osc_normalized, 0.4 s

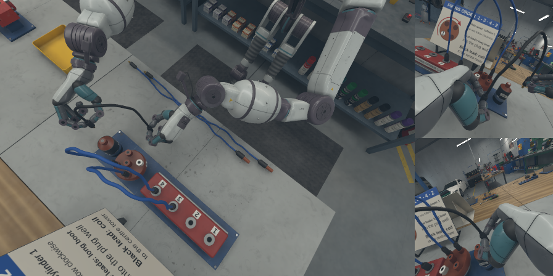R 1022 -164 159, 27 77 -59, 94 -34 -1, 2, tips 24 42 134, 27 73 135, 9 56 78. L 905 -42 102, 43 -67 -61, -84 -54 0, 3, tips 24 -42 133, 27 -73 135, 9 -56 78. Base. Camera 994 231 719, -31 -16 -94, -64 77 8

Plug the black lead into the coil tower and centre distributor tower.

[0.011, 0.029, -0.003, 0.005, 0.005, 0.000, 1.00, 0.000, -0.006, 0.003, 0.000, 0.000, 0.000, 0.000, 0.000, 0.000, 0.000, 0.000, 0.000, 0.000, 0.000, 0.000, 1.00, 0.000, 0.000, 0.000, 0.000, 0.000, 0.000, 0.000, 0.000, 0.000, 0.000, 0.000, 0.000]
